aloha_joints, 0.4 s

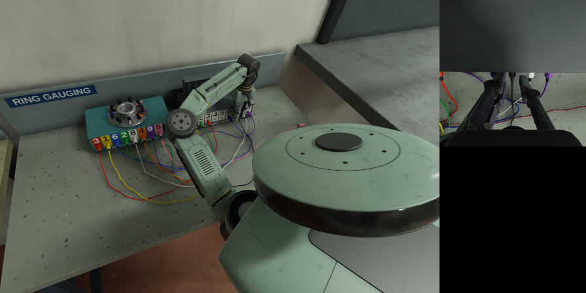R joints 10 109 82 85 -109 -99 -68, 540 -447 70, 0 0 -100, -50 -87 0, 23. Torso joints 583. Base. Camera 168 288 792, 34 -55 -76, -80 -60 8
[0.168, 1.910, 1.427, 1.487, -1.896, -1.731, -1.188, 0.19, 0.583, 0.000, 0.000, 0.000]

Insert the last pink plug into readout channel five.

[0.339, 1.931, 1.409, 1.421, -1.906, -1.768, -0.941, 0.19, 0.583, 0.000, 0.000, 0.000]
